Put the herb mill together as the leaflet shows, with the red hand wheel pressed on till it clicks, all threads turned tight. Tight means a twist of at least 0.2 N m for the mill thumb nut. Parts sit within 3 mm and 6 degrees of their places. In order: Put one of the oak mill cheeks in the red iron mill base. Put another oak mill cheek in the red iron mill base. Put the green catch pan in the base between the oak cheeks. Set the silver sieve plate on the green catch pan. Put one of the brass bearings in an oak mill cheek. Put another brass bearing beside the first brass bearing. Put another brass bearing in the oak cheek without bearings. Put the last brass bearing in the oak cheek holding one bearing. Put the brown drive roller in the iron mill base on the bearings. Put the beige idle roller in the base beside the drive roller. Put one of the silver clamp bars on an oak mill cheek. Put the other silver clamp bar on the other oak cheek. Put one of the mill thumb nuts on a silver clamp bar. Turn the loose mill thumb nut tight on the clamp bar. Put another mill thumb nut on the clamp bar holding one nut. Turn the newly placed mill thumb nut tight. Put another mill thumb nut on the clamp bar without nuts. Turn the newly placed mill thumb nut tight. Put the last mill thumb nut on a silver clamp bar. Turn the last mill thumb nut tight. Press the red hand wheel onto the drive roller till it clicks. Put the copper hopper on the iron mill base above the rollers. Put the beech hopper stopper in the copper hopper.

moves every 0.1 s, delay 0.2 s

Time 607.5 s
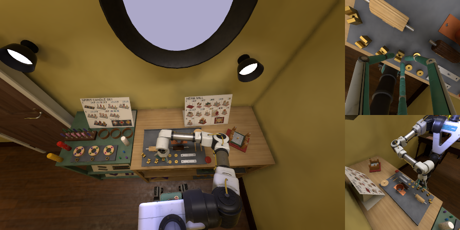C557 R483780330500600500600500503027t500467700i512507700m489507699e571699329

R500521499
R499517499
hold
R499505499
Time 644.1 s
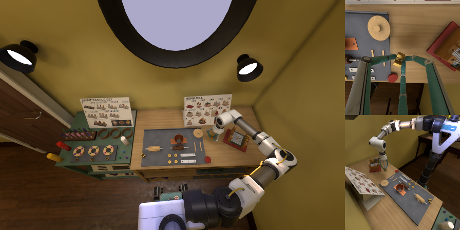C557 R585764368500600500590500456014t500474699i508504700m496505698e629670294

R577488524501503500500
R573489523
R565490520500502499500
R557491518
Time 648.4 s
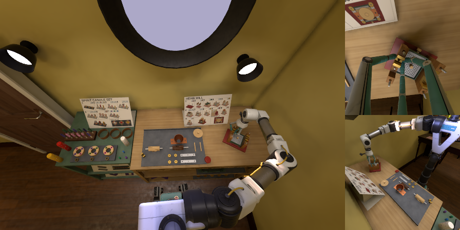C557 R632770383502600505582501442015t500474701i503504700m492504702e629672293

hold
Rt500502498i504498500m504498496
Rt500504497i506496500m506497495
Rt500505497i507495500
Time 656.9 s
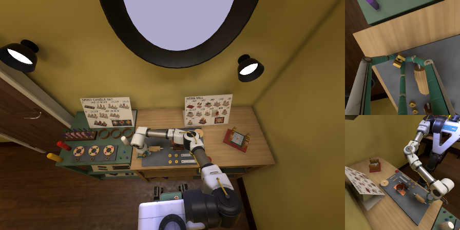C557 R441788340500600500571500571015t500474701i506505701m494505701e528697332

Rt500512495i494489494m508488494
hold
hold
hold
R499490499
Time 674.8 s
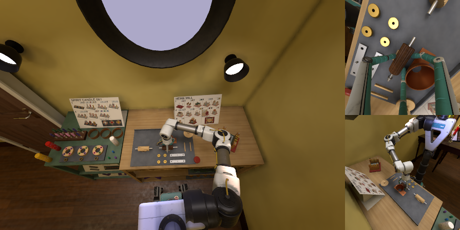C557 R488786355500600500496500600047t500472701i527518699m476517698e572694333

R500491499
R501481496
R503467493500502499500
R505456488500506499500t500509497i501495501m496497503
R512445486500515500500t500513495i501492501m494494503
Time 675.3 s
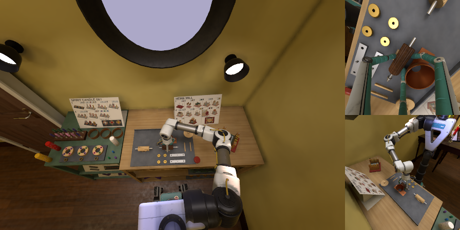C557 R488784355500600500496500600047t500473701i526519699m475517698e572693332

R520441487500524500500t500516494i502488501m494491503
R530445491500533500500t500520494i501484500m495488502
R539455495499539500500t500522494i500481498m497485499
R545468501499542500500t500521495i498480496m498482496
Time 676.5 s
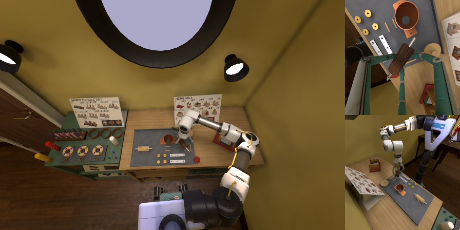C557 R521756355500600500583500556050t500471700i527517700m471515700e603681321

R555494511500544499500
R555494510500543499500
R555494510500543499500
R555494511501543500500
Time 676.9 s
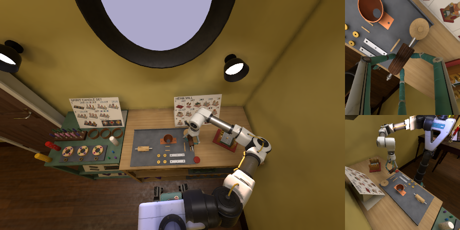C557 R538755358500600500599500512050t500471700i527517700m471515700e613678312

R555493511501544500500
R555494511501544500500
R555494511500544499500
R555494510500544499500
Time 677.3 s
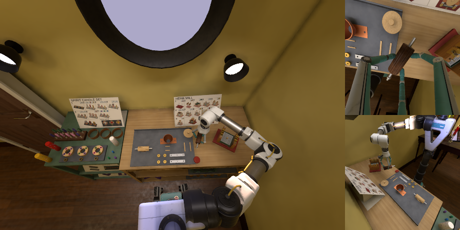C557 R555753362500600500594500466050t500471700i527517700m471515700e621675304

R554493511500544499500e516486479
R554493510501544500500
R555494511501544499500
R555494511501543500500
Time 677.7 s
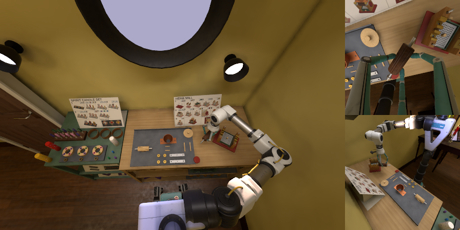C557 R572752366500600499569499427050t500471700i527517700m471515700e627672297

R555494511501543499500
R555494511501543499500
R555494510501544499500
R555495510501544500500
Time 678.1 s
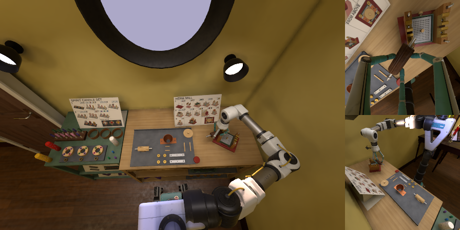C557 R589751369500600500529500404050t500471700i527517700m471515700e630669291

R555497510501543500500
R551506510500539500500
R546516509500533499500
R534525506500524499500
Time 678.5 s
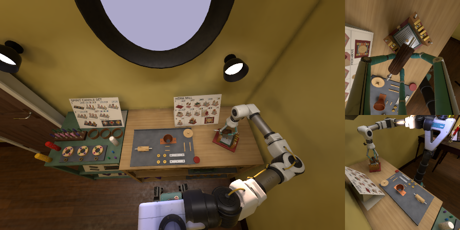C557 R606750373500600500482500402050t500471700i527517700m471515700e632667288

R522529503501516499500
R511527501
R504522499
R501514499
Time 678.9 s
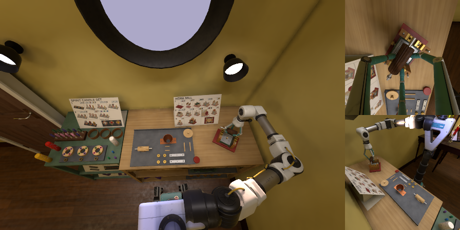C557 R618755375500600499455499411050t500471700i527517700m471515700e631669288

R499507499
hold
hold
R499498498500501500500
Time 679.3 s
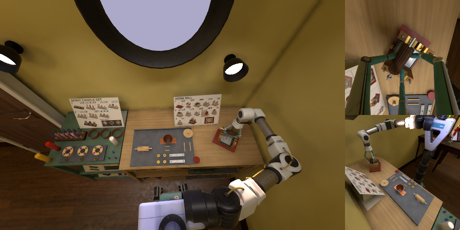C557 R620763376501600500451500413050t500471700i527517700m471515700e631671288

hold
hold
R499498499500500500500
R499499498501498501500
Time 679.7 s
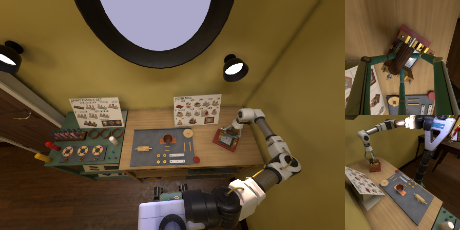C557 R620763376501600500450500413050t500471700i527517700m471515700e631671289

R499500497501497502500
R499502496
R499504497
R499505498
R499506499
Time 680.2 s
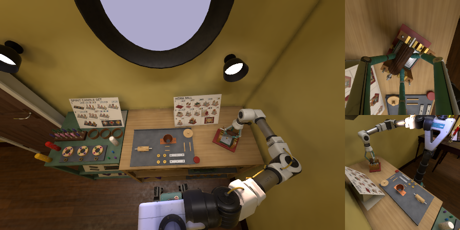C557 R620764375499600501452500412050t500471700i527517700m471515700e631671288

R499506499
R499506498
R499506498
R498506499
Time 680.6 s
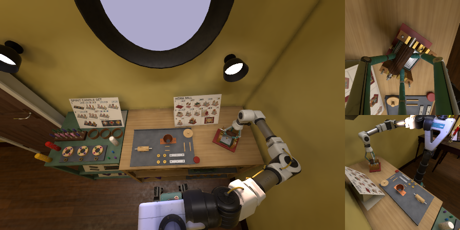C557 R620766375499600501452500412050t500471700i527517700m471515700e631672288

R498505499
hold
hold
hold
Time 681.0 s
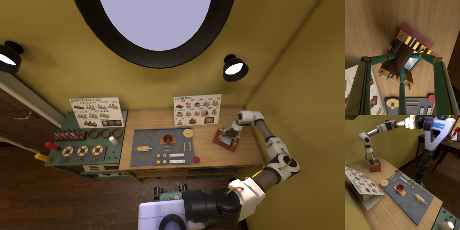C557 R619769375499600501452500412050t500471700i527517700m471515700e630673288

hold
Rt500484500i512507500m487507500
Rt500483500i516509500m484509500
Rt500482500i517510500m483510500
Rt500487499i514510499m491507499
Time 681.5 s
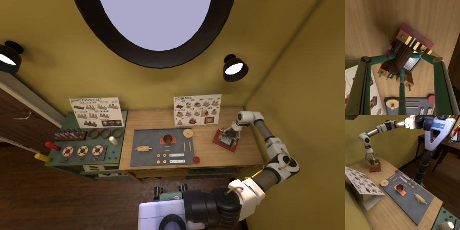C557 R619769375499600501452500412052t500470700i528517700m469515700e630673288

Rt500498500i510506500m495503500
Rt500503500i504500501m501499500
R500500498i498494502m506494501
Rt500503500i492488502m511491501
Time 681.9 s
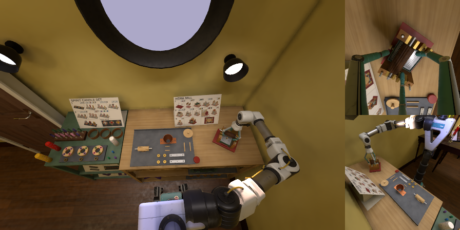C557 R619769375499600501452500412086t500450700i541527699m457524700e630673289

Ri490484501m513489501
Ri488484499m504497500
Ri491491498m496503500
Ri495498496m489508498
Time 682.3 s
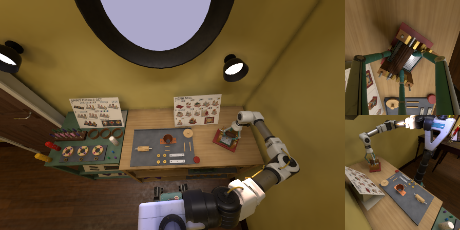C557 R620769375499600501452500412066t500455700i533517701m467516701e631673289

Ri501505496m492506499
Ri505510496m498502500
Ri510513498m502499500
Ri508507501
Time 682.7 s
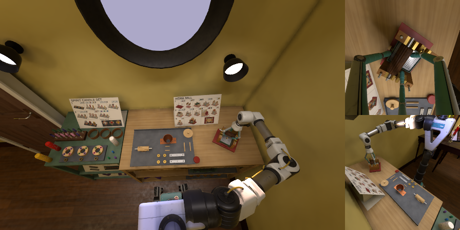C557 R620770375499600501452500412069t500455700i529516699m460521700e631673288

Rt500501500i503499503m502499500
Rt500502499i500495502m501500500
R499496499t500501499i501495501m500501500
R499488499i501496500
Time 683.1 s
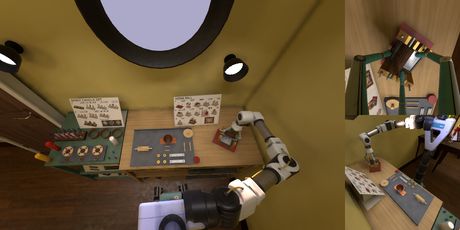C557 R620769375499600501452500412076t500455700i537527698m462520700e630673288

R499477499i502496501
R496464498
R488457497501498500500i500500501
R468459495500495500500i499501500
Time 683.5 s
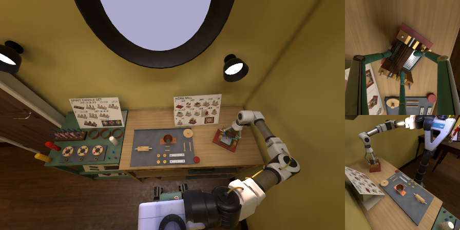C557 R620767375499600501452500412074t500456699i538521699m462521700e631672288

R448469492500490500500
R430483491500485500500i500501499
R419496489500481500500
R414503489500479500500e488509521
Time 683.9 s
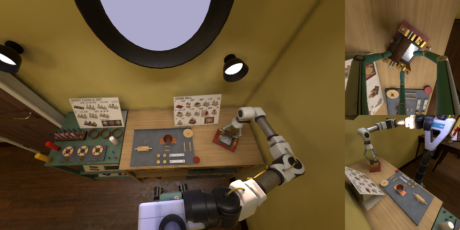C557 R615757375499600501455501411074t500456699i538521700m462521700e632669287

R411507488499478500500
R411508488500477500500
R411508488500477500500
R411508488500477500500
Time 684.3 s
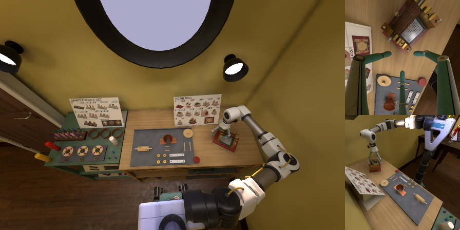C557 R588755372499600501475501403074t500456699i538522699m462521700e629671292

R411508488500477500500
R411508488500477500500
R411508488500476500500
R412508488500476500500
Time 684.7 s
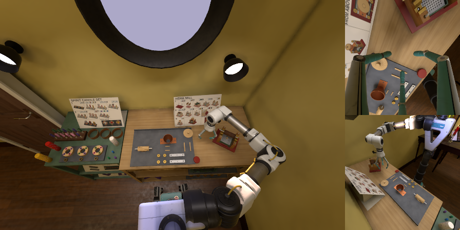C557 R561758369499600501500501400074t500456699i538522699m462521700e621677303

R412509488500476500500e451516540
R412508488500477500500
R412508488500477499500
R411508488500477500500
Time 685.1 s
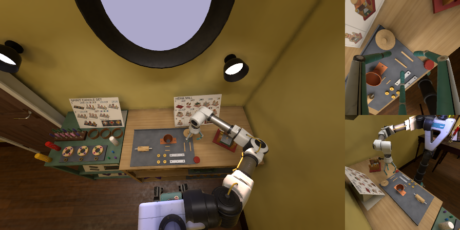C557 R535761365499600500525501403074t500456699i538522699m462521700e608683315

R411508488500477500500
R412508488500477500500
R412508488501477500500
R412508488501477500500
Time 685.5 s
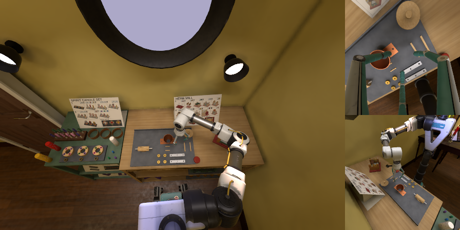C557 R508764362500600500548500412074t500456699i538522699m462521700e589688327

R411509488501477500500
R412508488500477500500
R413508488500477500500
R417507489500479500500
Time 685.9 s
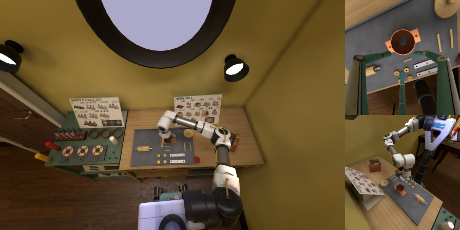C557 R482767359500600500568500426074t500456699i538522699m462521700e567691335

R423507489501481501500
R431506490501486501500
R440507491501490501500
R452509493501493501500
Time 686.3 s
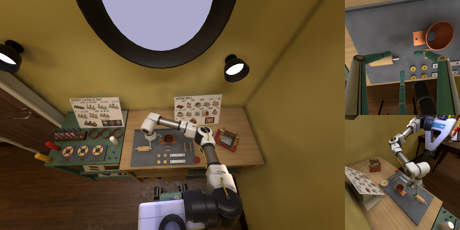C557 R457770356501600499583499444074t500456699i538522699m462521700e543691337

R464513494
R477515496
R488515497
R495510498
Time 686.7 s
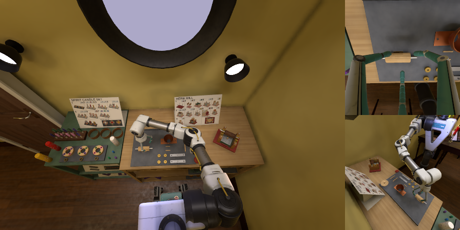C557 R441773354500600500588499452074t500456699i538522699m462521700e527691335

R498506499
hold
hold
hold
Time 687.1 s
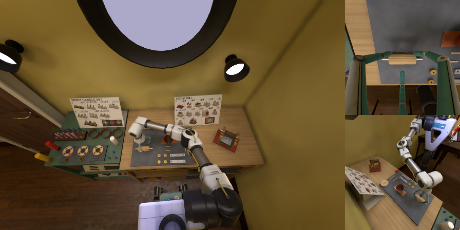C557 R438777354500600500588500453074t500456699i538522699m462521700e524693333

R499506498
R499512498
R500518498
R500519498500500499500
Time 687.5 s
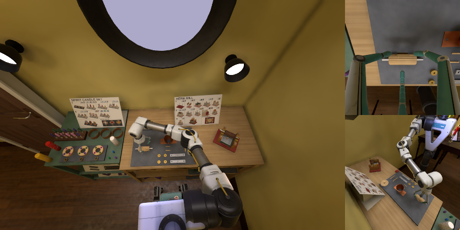C557 R438778354500600500588500453074t500456699i538522699m462521700e524693333

R500517499
R499514499
R499509499
hold
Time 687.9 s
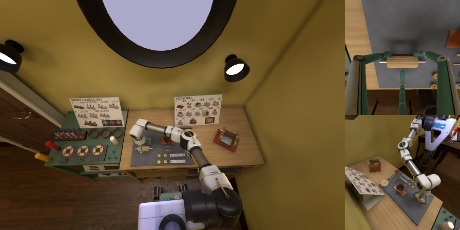C557 R438783353500600500588500453074t500456699i538522699m462521700e523695332

hold
hold
hold
Rt500513500i489494500m515492500
hold
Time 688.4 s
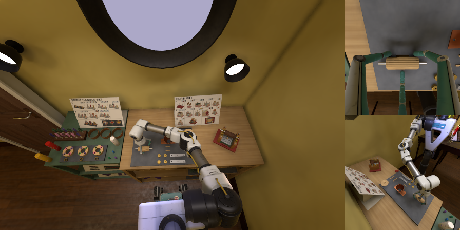C557 R438786353500600500588500453074t500456699i538522699m462521700e522696331

Rt500510500m515492500
Rm511494499
Rt500503500i496498500m516490498
Rt500504500i494498500
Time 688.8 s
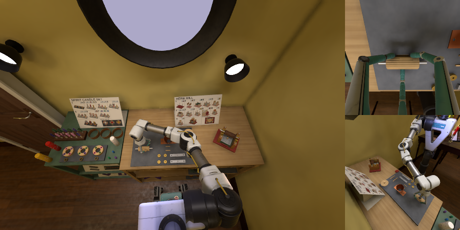C557 R438786353500600500588500453052t500468699i529516699m473516701e522696331

Rt500506500i492498500m515491497
Rt500507499i490499499
Rt500508498i489500498
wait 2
R500491499
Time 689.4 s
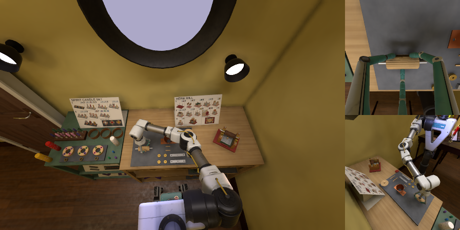C557 R438785354500600500588500453048t500470700i527514700m474515702e522696331

R501482499
R504467499501500500500
R510457499501501500500
R525451500503502499500
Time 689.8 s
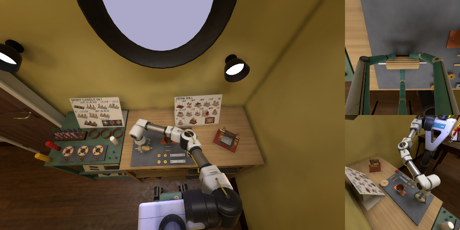C557 R438783353500600500588500453048t500470699i526515700m473516702e523695331

R542452501504504497500e543483516
R561462503506505496500
R574473503507507495500
R582481504509508495500
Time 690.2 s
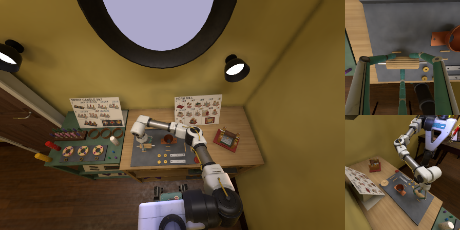C557 R446769354501600503587501451047t500470699i526515700m473516702e531690336

R585486504509508494500
R586488504509508494500
R586489504509508494500
R586490503510508495500
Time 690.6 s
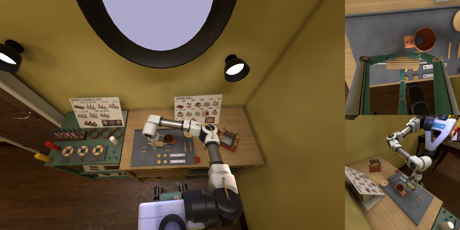C557 R471763356507599512583502444047t500471699i526515700m473516702e552686339

R585490503510508495500
R585490503510508496500
R585489503510508496500
R586489504510508496500
